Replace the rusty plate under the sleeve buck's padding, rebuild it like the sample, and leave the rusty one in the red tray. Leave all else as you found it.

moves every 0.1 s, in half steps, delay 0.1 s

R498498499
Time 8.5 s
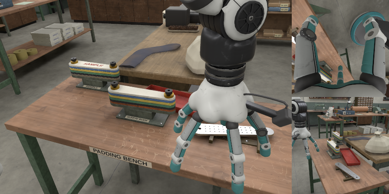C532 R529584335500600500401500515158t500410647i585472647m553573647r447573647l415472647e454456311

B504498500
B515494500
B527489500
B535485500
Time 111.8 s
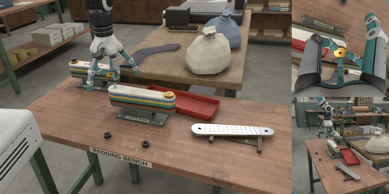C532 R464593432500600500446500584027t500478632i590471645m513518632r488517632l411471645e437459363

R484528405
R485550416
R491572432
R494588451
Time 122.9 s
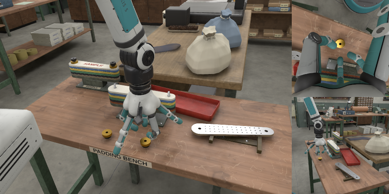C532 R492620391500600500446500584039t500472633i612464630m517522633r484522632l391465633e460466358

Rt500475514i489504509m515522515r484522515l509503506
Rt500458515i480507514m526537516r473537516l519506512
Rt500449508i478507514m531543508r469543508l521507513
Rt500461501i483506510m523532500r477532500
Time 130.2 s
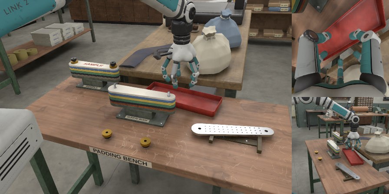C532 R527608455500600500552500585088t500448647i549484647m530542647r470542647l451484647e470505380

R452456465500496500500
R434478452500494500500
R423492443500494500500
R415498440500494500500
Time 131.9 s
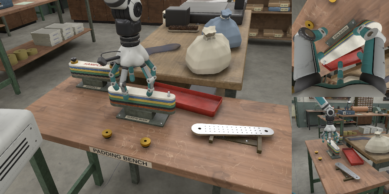C532 R485598425500600500542500591109t500437647i560480647m537550647r463550647l440481647e448463363

Ri490504500r494509499l508503501
Ri490503500m505508499l505502502
Ri492503500m504506499r496506499l505501502
Ri492503501m504505500r497504500l505501502
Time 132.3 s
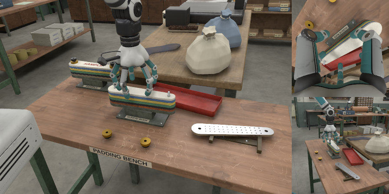C532 R485598425500600500542500591117t500445647i550484647m542558647r458558646l447483648e448463363

Ri492503501l505502502
Ri492502500r498503500l506502501
Ri491503499r498503500l507503500
Ri491503499l508503500
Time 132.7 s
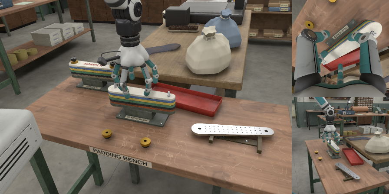C532 R485598425500600500542500591124t500445647i541487648m546563647r455563646l454485650e448463363

Ri492503499l508503500
Rl508502500
Rl508502500
R499500497l508502499
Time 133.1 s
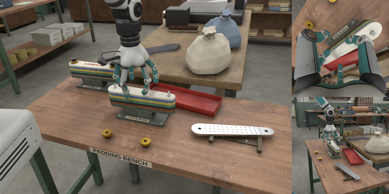C532 R485598425500600500542500591125t500445647i532490647m546563647r453564646l463488650e448463363

R500508496i499500500l508503499
R500518496l509503498
R500534496l508503498
R499548497l508503498
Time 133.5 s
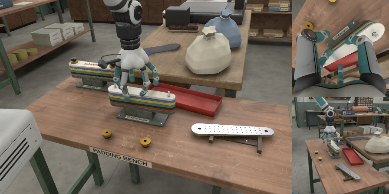C532 R485601425500600500542500591125t500445647i531490647m546563647r453564646l472491649e449464364

R499556497l508503498
R501552498l507502499
R501540498
R499528497
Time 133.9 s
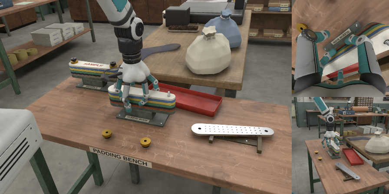C532 R485613424500600500542500591125t500445647i531490647m546563647r453564646l481494647e452470369

R500520500
R502514501
R500508500
hold
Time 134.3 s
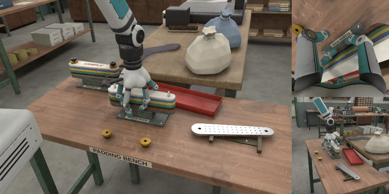C532 R485617425500600500542500591125t500445647i531490647m546563647r453564646l482494647e453473372

hold
hold
Ri495502501m492490502r508490502l505502500
hold
Ri495502501m492490502r508489502l505502500
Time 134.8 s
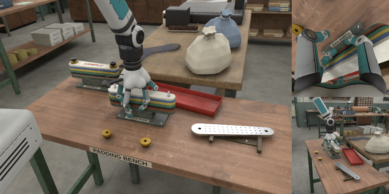C532 R485618425500600500542500591123t500445647i531490647m544561647r454563647l483494647e453474372

Ri495502501m493489501r507489501l506502499
Ri495501501m493489501r507489501l507502498
Ri495501500m494488500r506489500l507503497
Ri495502500m495488500r506488500l508504496
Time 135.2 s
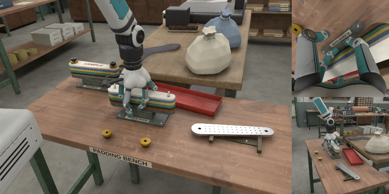C532 R485617425501600501542499591107t500445647i524491649m537553649r462553649l489495647e453474372

Ri495504500m495488500r505488500l506505497
Ri496505500l504505498
Ri496507500
Ri497508499m496489500l502505498
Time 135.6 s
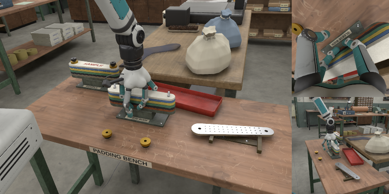C532 R485617425501600501542499591106t500445647i521492650m537552649r463552649l492495647e453473372

R498500495
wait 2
R499500497
hold
R498498499
R498494499
R499490497
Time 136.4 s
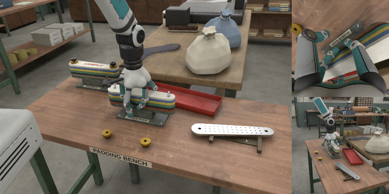C532 R485617425500600500542499591106t500445647i520492650m537551649r463552649l491495647e453474372

R499482497
R501472498500500500500
R499462497
R499454497
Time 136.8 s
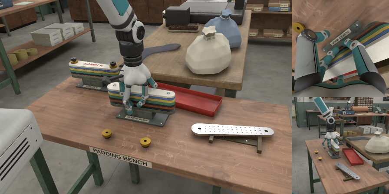C532 R486614425500600500542500591106t500445647i520492650m537551649r463552649l491494647e453472371

R498450499
R499452497
R499454497
R499456497
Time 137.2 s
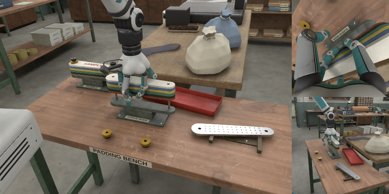C532 R486604425500600500542500591105t500445647i520492650m537551649r463552649l491494647e450467367

R498462499
R499468497
R501478498
R500484500
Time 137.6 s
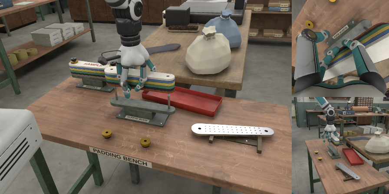C532 R485598425500600500542500591105t500445647i521492651m537551649r463551649l492494647e448463363

hold
hold
R501496498
hold
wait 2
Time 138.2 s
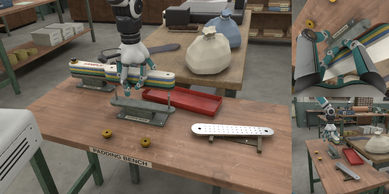C532 R485597425500600500542500591105t500445647i521492651m536551649r463551649l492494647e448463363

R503496499
R505496502
R513496506
R518494508
R520494509502502501500
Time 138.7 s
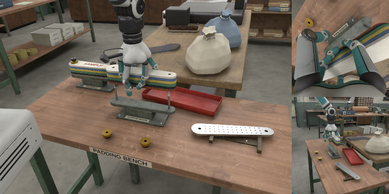C532 R487597427500600500542500591105t500445647i521492651m536551649r463551649l492494647e449464364

R519494511
R519496511501502498500
R519496511
R519494511
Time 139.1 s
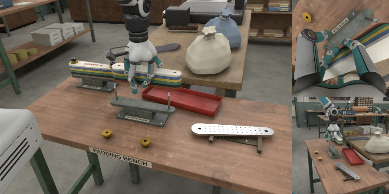C532 R492597429500600500543500590105t500445647i521492651m536551649r463551649l492494647e451466365

R519494511502502501500
R520496509
R520496509
R517496510
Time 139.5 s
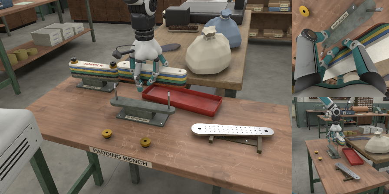C532 R496597432500600500544500590105t500445647i521492651m536551649r463551649l492494647e453468366

R517494510501502498500
R519494511
R519494511
R519496511502502501500
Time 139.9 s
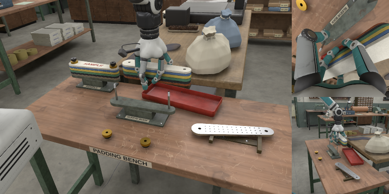C532 R500597435500600500545500589105t500445647i521492651m536551649r463551649l492494647e455471368

R519494511
R519494511
R518496508
R520496509501502498500
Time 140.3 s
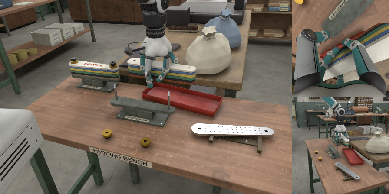C532 R505597437500600500546500589105t500445647i521492651m536551649r463551649l492494647e457474369

R519494511
R519494511
R519494511502502501500
R518496508
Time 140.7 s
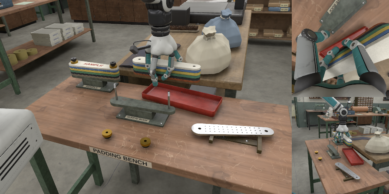C532 R509597440500600500546500589104t500445647i521492651m536551649r463551649l492494647e459477371

R517496510
R519494511501502498500
R519494511
R517494510
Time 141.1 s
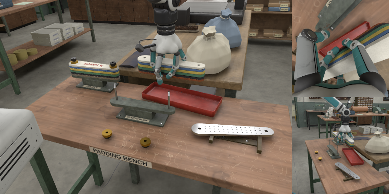C532 R513597442500600500548500588104t500445647i521492651m536551649r463551649l492494647e461480372

R517494510
R517496510503502499500
R519494511
R520494509
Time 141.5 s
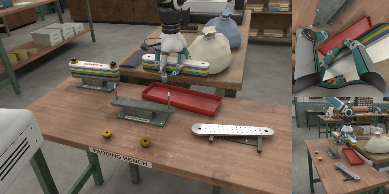C532 R518597445500600501549499587104t500445647i521492651m536551649r463551649l492494647e463484373

R519496511500502500500
R517500510
R514506508
R511510505
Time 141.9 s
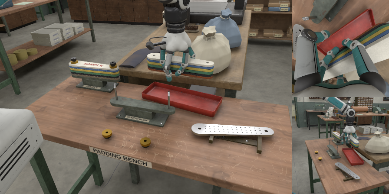C532 R522598448500600500549500587104t500445647i521492651m536551649r463551649l492493647e466489375

R507516503
R504522502
R498530499
R498536499
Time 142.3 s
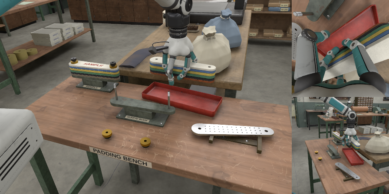C532 R524603449500600500549500587104t500445647i521492651m536551649r463551649l492493647e467493376

R498542499
R498542499
R497538497
R497530497
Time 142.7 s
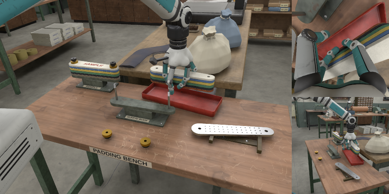C532 R524613449500600500549500587104t500445647i521492651m536551649r463551649l492493647e469499378

R498522499
R500512500
R498506499
hold
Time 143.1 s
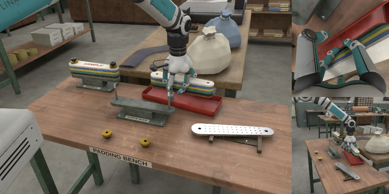C532 R524618449500600500549500587104t500445647i521492651m536551649r463551649l492493647e470503379

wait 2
R499494497
hold
R498498499
R500500500
R500508500
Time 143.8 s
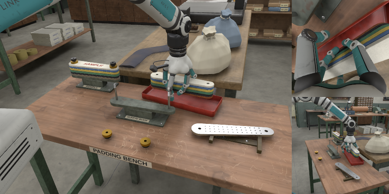C532 R524619449500600500549500587104t500445647i521492651m536551649r463551649l492493647e470503379

R500514500
R498520499502502501500
R498522499
R499520497
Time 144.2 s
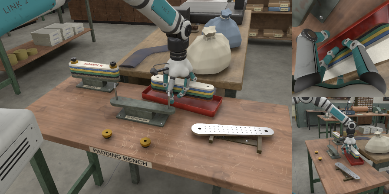C532 R524623449500600500550500587104t500445647i521492651m536551649r463551649l492493647e470506380

R499518497
R498510499
R498506499
R498502499
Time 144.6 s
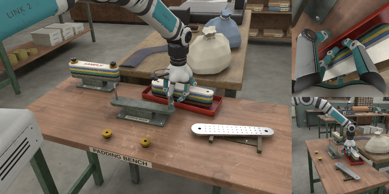C532 R524628449500600500550500586104t500445647i521492651m536551649r463551649l492493647e471510381

R499502497
hold
hold
Ri505498500m506508499r493510499l495499501
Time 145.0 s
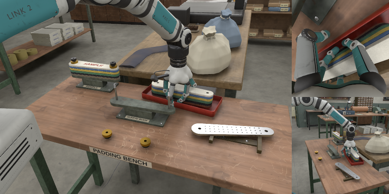C532 R524629449500600501550500586104t500445647i521492651m536551649r463551649l492493647e471511381

Rm508510499
Rm508510498r492510498l495499500
R496500498i506498501m505507499r494508499l495498501
Ri505499500m503504499r496506499l495500500
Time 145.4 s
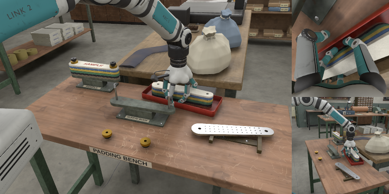C532 R524628449500600501550499586120t500445647i525490651m543561648r456560648l487493647e471511381

Ri506500500m501502500l497501500
R499500497i506501499m501500500r499501500
Ri506501499m500499500
Ri506501499
